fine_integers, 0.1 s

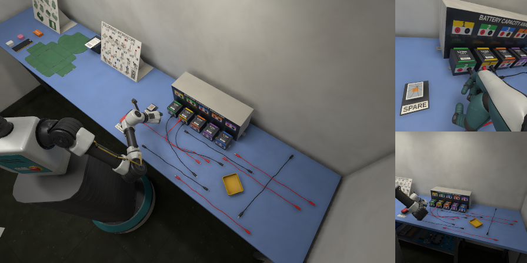R 341 -433 57, 36 13 -92, 25 -97 -4, 10, tips 17 29 106, 18 65 107, 6 43 74, -10 41 66, -21 39 60. Base. Camera -420 -709 1207, 49 0 -87, -5 -100 -3
34144,-43345,5714,-29728,-3630,-5804,1039,1718,2870,10634,1753,6499,10732,647,4319,7375,-964,4056,6634,-2109,3890,5971,0,0,0

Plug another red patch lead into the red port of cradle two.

33780,-38983,5318,-28354,-7852,-5585,1038,1705,2862,10573,1732,6472,10728,645,4323,7389,-967,4062,6637,-2083,3880,5974,6,-6,1
